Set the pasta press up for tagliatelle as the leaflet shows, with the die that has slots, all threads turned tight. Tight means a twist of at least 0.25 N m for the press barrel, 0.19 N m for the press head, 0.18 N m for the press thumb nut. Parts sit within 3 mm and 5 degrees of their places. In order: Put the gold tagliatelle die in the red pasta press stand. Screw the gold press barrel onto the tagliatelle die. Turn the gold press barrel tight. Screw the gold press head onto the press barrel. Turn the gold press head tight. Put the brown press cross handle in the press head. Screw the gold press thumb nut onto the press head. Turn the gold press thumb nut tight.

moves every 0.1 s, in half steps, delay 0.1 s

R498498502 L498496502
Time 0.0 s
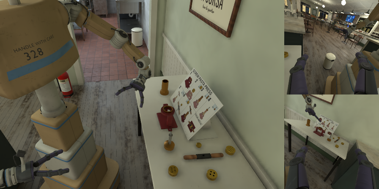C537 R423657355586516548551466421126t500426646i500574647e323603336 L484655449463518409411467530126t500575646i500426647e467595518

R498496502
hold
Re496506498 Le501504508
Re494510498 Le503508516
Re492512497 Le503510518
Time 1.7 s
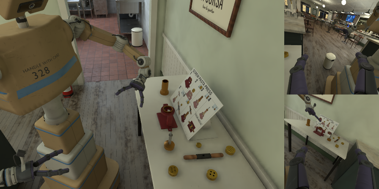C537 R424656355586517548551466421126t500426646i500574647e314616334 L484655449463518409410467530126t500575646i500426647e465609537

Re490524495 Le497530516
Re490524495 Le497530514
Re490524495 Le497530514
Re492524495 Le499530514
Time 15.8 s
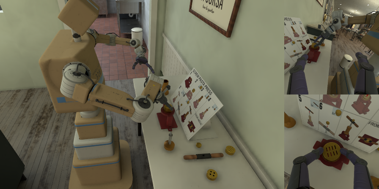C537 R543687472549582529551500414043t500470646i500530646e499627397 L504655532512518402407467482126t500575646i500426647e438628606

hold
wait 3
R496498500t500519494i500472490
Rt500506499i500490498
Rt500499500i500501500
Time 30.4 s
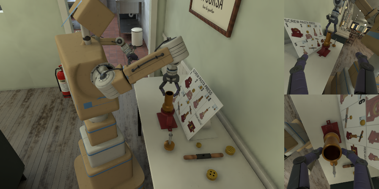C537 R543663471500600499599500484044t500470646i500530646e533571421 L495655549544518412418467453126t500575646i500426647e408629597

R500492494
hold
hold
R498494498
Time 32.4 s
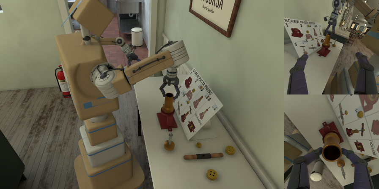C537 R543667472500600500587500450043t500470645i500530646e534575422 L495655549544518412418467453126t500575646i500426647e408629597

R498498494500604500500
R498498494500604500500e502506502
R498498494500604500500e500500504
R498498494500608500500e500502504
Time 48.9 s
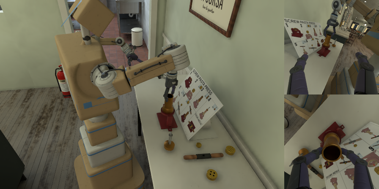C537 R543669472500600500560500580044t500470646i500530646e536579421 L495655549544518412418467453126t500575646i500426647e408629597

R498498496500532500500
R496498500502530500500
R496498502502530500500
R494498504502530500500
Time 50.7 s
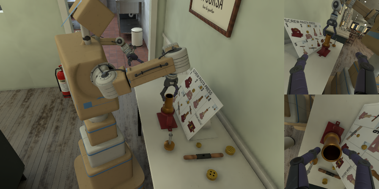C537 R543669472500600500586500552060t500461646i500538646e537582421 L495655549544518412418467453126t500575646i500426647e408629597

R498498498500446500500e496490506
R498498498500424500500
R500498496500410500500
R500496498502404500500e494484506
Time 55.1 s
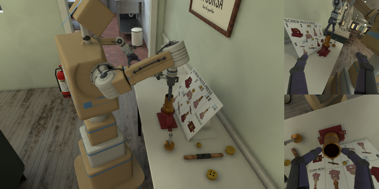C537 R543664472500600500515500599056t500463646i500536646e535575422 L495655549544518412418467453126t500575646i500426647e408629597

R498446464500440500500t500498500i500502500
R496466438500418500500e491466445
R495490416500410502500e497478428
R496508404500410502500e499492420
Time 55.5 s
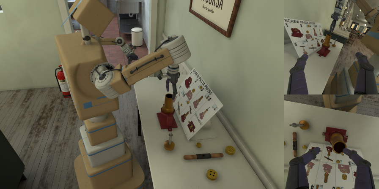C537 R543656462501600500467500594062t500460646i500539646e533567413 L495655549544518412418467453126t500575646i500426647e408629597

R496520400498412500500
R494526399498416500500
R494528401498418500500
R494532403498418500500e497538416
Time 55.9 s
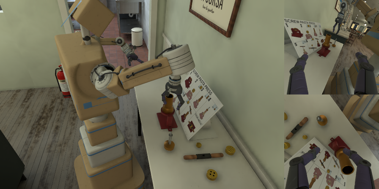C537 R542660440500600501416500554062t500460646i500539646e532568393 L495655549544518412418467453126t500575646i500426647e408629597

R494538405500414500500e491542417
R496544412498412500500e488542429
R495546424498412500500e490552437
R495542452498430500500
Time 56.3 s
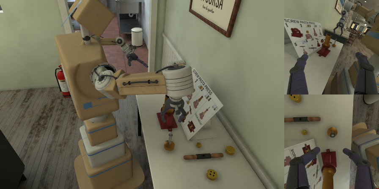C537 R541670421500600501400500491062t500460646i500539646e530576374 L495655549544518412418467453126t500575646i500426647e408629597

R498536476500452498500
R499520490500474498500
hold
hold
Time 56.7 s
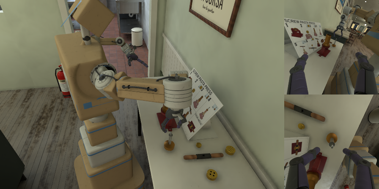C537 R541677415500600501408500461062t500460646i500539646e529583369 L495655549544518412418467453126t500575646i500426647e408629597

hold
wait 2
R498498502
hold
hold
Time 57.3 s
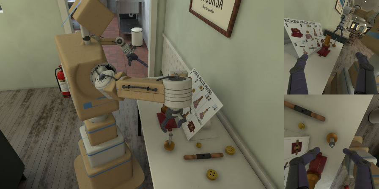C537 R541677416500600500408500461062t500460646i500539646e529583369 L495655549544518412418467453126t500575646i500426647e408629597

hold
R498500500500482500500t500512500i500488500
R496506500500460500500
R496510500500444500500t500508500i500493500e506518502
R496516498500436500500t500506499i500490498
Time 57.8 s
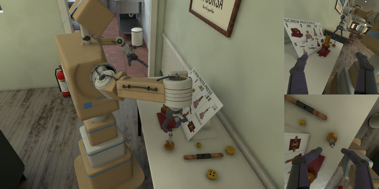C537 R541677416500600500414500448046t500469646i500531647e529584369 L495655549544518412418467453126t500575646i500426647e408629597

R498524498500440500500t500503500i500497500
R498532500500452498500t500508498i500489497
R496542500500472498500t500501500i500500501e510532505
R498546500t500498501i500502501e510542505
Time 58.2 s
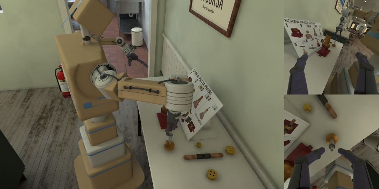C537 R541683416500600500445500417032t500475645i500524646e531588370 L495655549544518412418467453126t500575646i500426647e408629597

R498540498e506538500
R498530498
R498516498
hold
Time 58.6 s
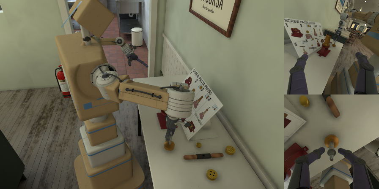C537 R540692416500600500447500415035t500473646i500525646e532596371 L495655549544518412418467453126t500575646i500426647e408629597

hold
hold
Rt500506500i500495500
hold
Rt500506500i500495500
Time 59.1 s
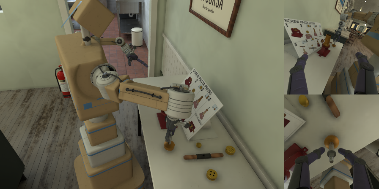C537 R540693416500600500447500415034t500475646i500525647e532596370 L495655549544518412418467453126t500575646i500426647e408629597

Rt500506500i500495500
Rt500506500i500495500
Rt500506500i500495500
Rt500506500i500495500
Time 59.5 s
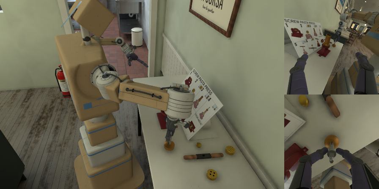C537 R540693416500600500447500415019t500483646i500518647e532596370 L495655549544518412418467453126t500575646i500426647e408629597

R498498500t500501500i500495500
Rt500502499i500499500
Rt500510495i500487494
Rt500519491i500475488
Rt500525487i500467481
R498494500i500468482
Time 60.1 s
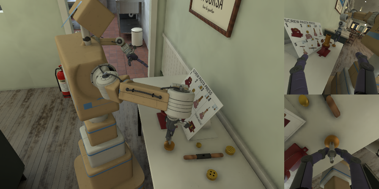C537 R540693416500600500447500415010t500487646i500514646e532596371 L495655549544518412418467453126t500575646i500426647e408629597

R498478500500498500500t500518492i500476488
R500456502500496500500t500514494i500480491
R499434510500492500500t500516493i500477489
R499416520500488500500t500519491i500474486
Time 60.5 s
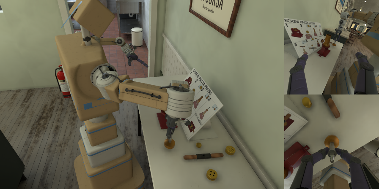C537 R541688416500600500449500414010t500487646i500514646e531594370 L495655549544518412418467453126t500575646i500426647e408629597

R500404532500484500500t500521489i500471484
R499400540500484500500t500523488i500468482e502432534
R499402548500484500500i500468481e499416548
R501406552498484500500e497420554
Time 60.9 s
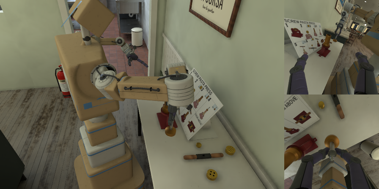C537 R541668424501600501459501409009t500488646i500514646e531583373 L495655549544518412418467453126t500575646i500426647e408629597

R500412556500482502500e492430556
R500414560500482502500e488430559
R502418564500482500500e486436565
R502422568500482500500e486448569
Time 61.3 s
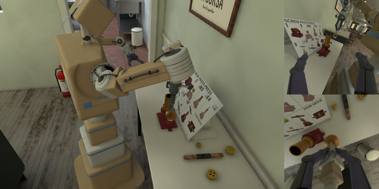C537 R541650436500600500472500404009t500488646i500514646e529567384 L495655549544518412418467453126t500575646i500426647e408629597

R501428576500480500500e481450575
R501436578500478500500e475450583
R501444586502476500500e476460589
R502458588502474500500e480478591
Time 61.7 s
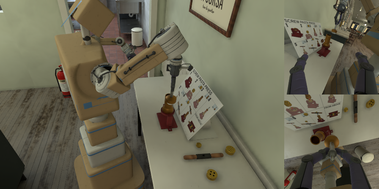C537 R542635454500600500488500401009t500488646i500514646e525555400 L495655549544518412418467453126t500575646i500426647e408629597

R503482580500472500500e486494587
R502506566500474498500e493508572
R501520540502480498500e503516542
R499524516502486500500e513522521
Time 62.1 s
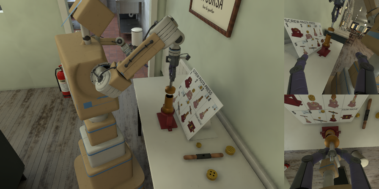C537 R543634471500600499508499400009t500488646i500514646e522553418 L495655549544518412418467453126t500575646i500426647e408629597

R498514500e512516507
R498502496e504506502
Re500500504
hold
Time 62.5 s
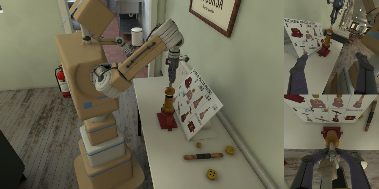C537 R543638472500600500512500401009t500488646i500514646e523556421 L495655549544518412418467453126t500575646i500426647e408629597

R498496498
R500506496
R502518494500498498500
R502524494
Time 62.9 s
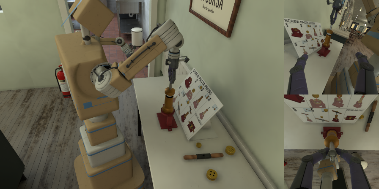C537 R543639472500600500512500401009t500488646i500514646e524556421 L495655549544518412418467453126t500575646i500426647e408629597

R500524496
R498522496
R498514496
R498506498502500500500
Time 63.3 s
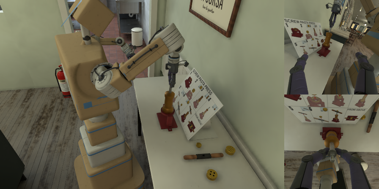C537 R543646472500600500513500401009t500488646i500514646e526559421 L495655549544518412418467453126t500575646i500426647e408629597

R502500496
hold
hold
R502500496500530500500
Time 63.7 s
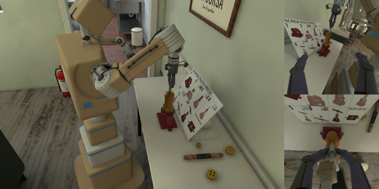C537 R543646472500600500513500401009t500488646i500514646e527560420 L495655549544518412418467453126t500575646i500426647e408629597

R502500496500564500500
R502500496500586500500
R500500496500596500500e506512504
R500500494500602500500e500502506
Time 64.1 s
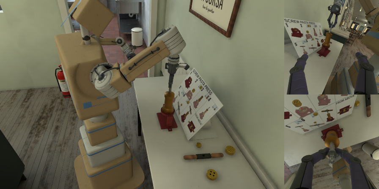C537 R543646472500600500465500406009t500488646i500514646e528562420 L495655549544518412418467453126t500575646i500426647e408629597

R500500494500604500500
R500500494500604500500e502504506
R498500494500604500500e500502506
R498500496500602500500e498500506
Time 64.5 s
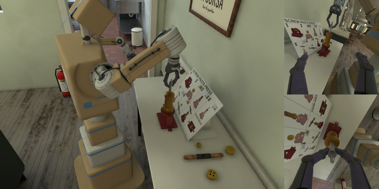C537 R543646472500600500409501458009t500488646i500514646e528563420 L495655549544518412418467453126t500575646i500426647e408629597

R498500496500602502500
R498500496500602502500e502504506
R496500496500602500500e500500506
R496500496500602500500e498498506
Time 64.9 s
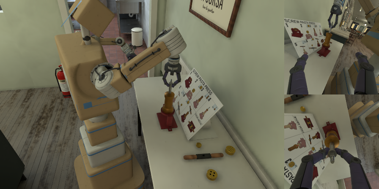C537 R544646472500600500406500534009t500488646i500514646e529563420 L495655549544518412418467453126t500575646i500426647e408629597

R496500498500602500500e500502504
R496500498500602500500e502506504
R496500498502602502500e502504504
R496498498502600502500e500500504
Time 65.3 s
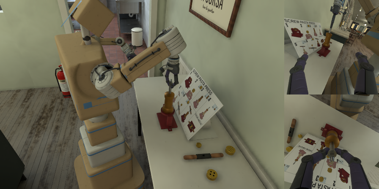C537 R543646472501600500456500590009t500488646i500514646e528563420 L495655549544518412418467453126t500575646i500426647e408629597

R496498500500602500500e498500506
R498496500500600500500
R498494500502604500500e500500504
R498492500502604500500
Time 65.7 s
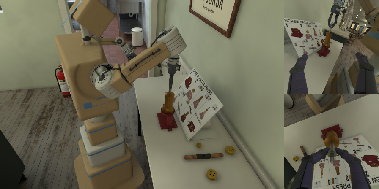C537 R543646471500600500532500595009t500488646i500514646e528563420 L495655549544518412418467453126t500575646i500426647e408629597

R498492502502596500500e504506504
R500490502502584500500e498498506
R500490500502568498500e494492506
R500490500502540498500
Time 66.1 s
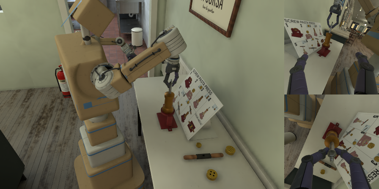C537 R543646472500600500584500554009t500488646i500514646e529563420 L495655549544518412418467453126t500575646i500426647e408629597

hold
hold
R500492500t500517491i500475487
Rt500506498i500491497
R500492500500500500500t500499500i500501500
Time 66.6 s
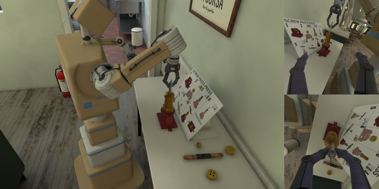C537 R543646472500600500590500544010t500487646i500514646e528563420 L495655549544518412418467453126t500575646i500426647e408629597

Rt500497500i500503500
Rt500496499i500505499
Rt500492499i500508500
Ri500505500
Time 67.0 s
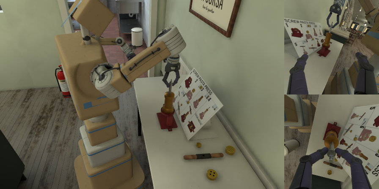C537 R543645472500600500590500543018t500483646i500517646e528562420 L495655549544518412418467453126t500575646i500426647e408629597

Rt500496500i500503501
R498498498500494500500
R498498498500466500500t500501500
R498498496500436500500
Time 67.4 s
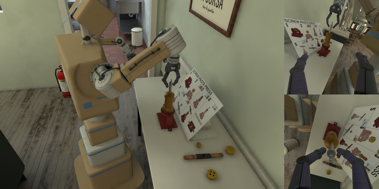C537 R543645472500600500587500549028t500477646i500522647e528562420 L495655549544518412418467453126t500575646i500426647e408629597

R498498496500414500500
R498498496502402500500e488484505
R498500496502396500500
R498498496500396500500
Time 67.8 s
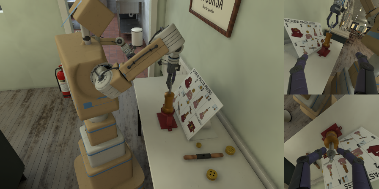C537 R543645472500600500538500592027t500478646i500522647e526560421 L495655549544518412418467453126t500575646i500426647e408629597

R498498498500394500500
R500498498500394500500
R500498496500394500500e498498506
R498498496502394500500
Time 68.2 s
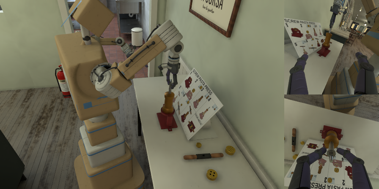C537 R543646472500600500460500592027t500478646i500522647e524557421 L495655549544518412418467453126t500575646i500426647e408629597

R498498496502394500500e504506502
R498498498500394498500
R498498498500394498500e502504506
R498498498500396500500
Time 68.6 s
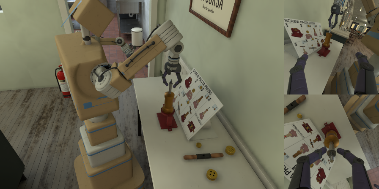C537 R543646472500600500406500534027t500478646i500522647e524557421 L495655549544518412418467453126t500575646i500426647e408629597

R500498496500396500500e502502504
R498498496500394498500
R498500496500392500500e502506502
R498498496500394500500
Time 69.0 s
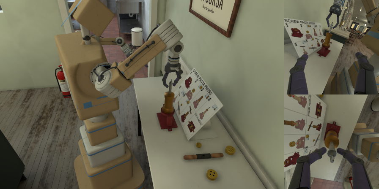C537 R543646472500600500410500456027t500478646i500522647e524556421 L495655549544518412418467453126t500575646i500426647e408629597

R500498498500396500500e502504504
R498498498500394500500
R498500496500394500500e504504502
R498498496502394500500
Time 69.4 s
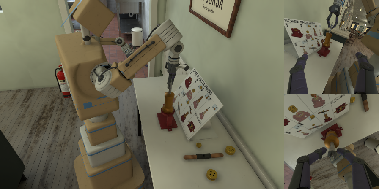C537 R543646472500600500470500405027t500478646i500522647e524557422 L495655549544518412418467453126t500575646i500426647e408629597

R498498496502394500500e502504502
R498498498500392498500e504508504
R498498498500392498500
R500498496500394500500e500502504
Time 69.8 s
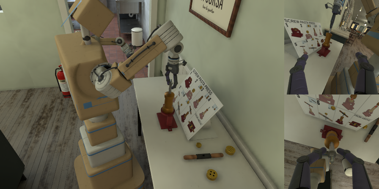C537 R543646472500600500549500413027t500478646i500522647e524557421 L495655549544518412418467453126t500575646i500426647e408629597

R500498496500396500500
R498498496500396500500
R498498498500412500500
R498498498500430500500
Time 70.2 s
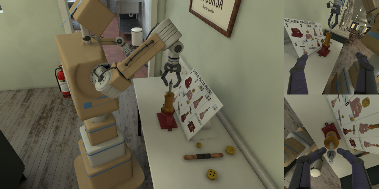C537 R543646472500600500596500472027t500478646i500522647e523556422 L495655549544518412418467453126t500575646i500426647e408629597

R498498498500462500500
R498498496502486500500
hold
hold
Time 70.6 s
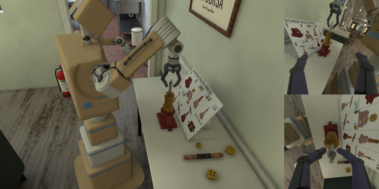C537 R543646472500600500600500497027t500478646i500522647e522555422 L495655549544518412418467453126t500575646i500426647e408629597

hold
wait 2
R498500494
hold
R500498496
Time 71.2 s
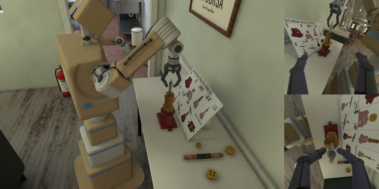C537 R543646472500600500600500496027t500478646i500522647e522555422 L495655549544518412418467453126t500575646i500426647e408629597

hold
hold
Rt500505500i500495500
hold
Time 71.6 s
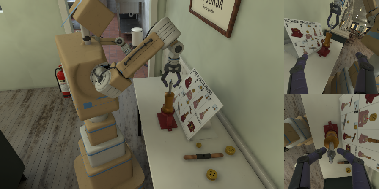C537 R543646472500600500600500496027t500478646i500522647e522555422 L495655549544518412418467453126t500575646i500426647e408629597

Rt500505500i500495500
Rt500505500i500495500
Rt500505500i500495500
Rt500499500i500495500
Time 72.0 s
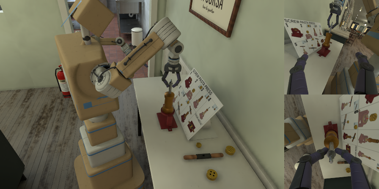C537 R543646472500600500600500496015t500484646i500515647e522555422 L495655549544518412418467453126t500575646i500426647e408629597

Rt500499500i500497500
Rt500510496i500487494
Rt500520492i500476488
Rt500526487i500468481
